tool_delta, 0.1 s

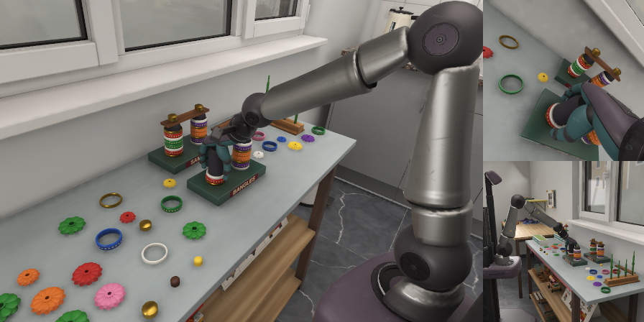R -33 468 699, 0 100 0, -74 0 68, 64, tips 15 7 125, 21 86 126, 4 86 126, -12 85 122, -28 87 109. Base. Camera 536, 4 53 85, 100 -8 0

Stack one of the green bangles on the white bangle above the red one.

R500500500500500500502t500500500i500501500m500501500r500502500l500501500 B500500500
